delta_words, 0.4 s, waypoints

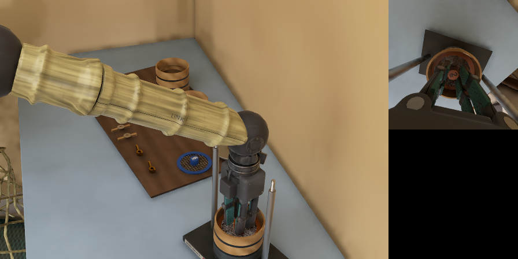R 97 826 820, 0 100 1, 61 1 -80, 24. Base. Camera 942, 0 58 81, 100 0 0

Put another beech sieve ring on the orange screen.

R right 1 up 6 open 11
